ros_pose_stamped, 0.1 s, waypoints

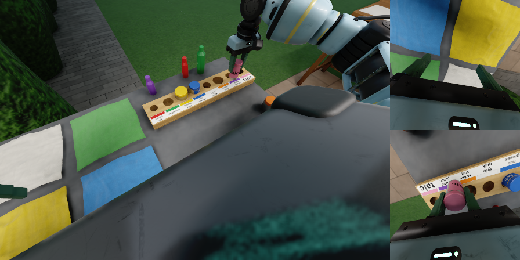R 518 -451 926, 0 1 -100, 9 100 1, 41. L 379 331 984, 0 0 -100, 1 100 0, 110. Base. Head -31 61. Camera 173 -34 1284, 42 -25 -87, -52 -85 0
right_pose: {position: {x: 0.5184, y: -0.4512, z: 0.9259}, orientation: {x: -0.047, y: -0.999, z: -0.005, w: 0.001}}
right_gripper: {position: 0.0412}
left_pose: {position: {x: 0.3792, y: 0.3308, z: 0.9841}, orientation: {x: 0.003, y: 1.000, z: 0.000, w: 0.002}}
left_gripper: {position: 0.1100}
base: {forward: 0.0000, left: 0.0000, turn_left: 0.000}
head: {pan: -0.546, tilt: 1.061}

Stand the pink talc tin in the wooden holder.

right_pose: {position: {x: 0.5630, y: -0.5277, z: 0.9253}, orientation: {x: -0.079, y: -0.997, z: -0.003, w: 0.001}}
right_gripper: {position: 0.0343}
left_pose: {position: {x: 0.3795, y: 0.3299, z: 0.9838}, orientation: {x: 0.000, y: 1.000, z: 0.000, w: 0.000}}
base: {forward: -0.0001, left: 0.0000, turn_left: 0.000}
